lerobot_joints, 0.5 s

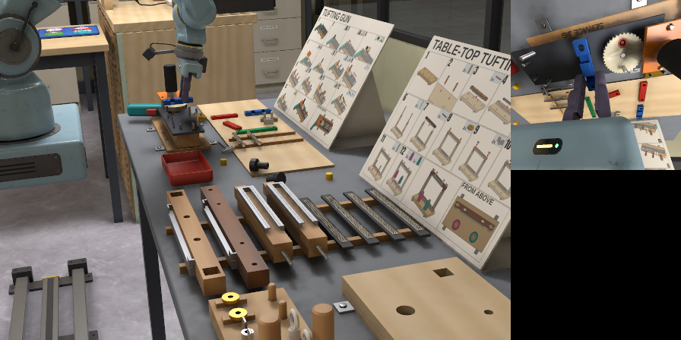R joints -22 40 7 115 -9 41 17, 428 218 852, -20 0 -98, 1 100 0, 15. Torso joints 521. Base. Camera 177 -1373 1218, 24 91 -33, 96 -27 -4
{"j1.pos": -22.5, "j2.pos": 40.4, "j3.pos": 7.5, "j4.pos": 115.0, "j5.pos": -9.1, "j6.pos": 41.0, "j7.pos": 17.3, "grip.pos": 21, "t1.pos": 521.2, "forward.pos": 0.0, "left.pos": 0.0, "turn_left.pos": 0.0}

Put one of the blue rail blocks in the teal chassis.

{"j1.pos": -21.8, "j2.pos": 41.2, "j3.pos": 7.9, "j4.pos": 114.9, "j5.pos": -8.6, "j6.pos": 41.0, "j7.pos": 16.9, "grip.pos": 13, "t1.pos": 521.2, "forward.pos": 0.0, "left.pos": 0.2, "turn_left.pos": 0.0}
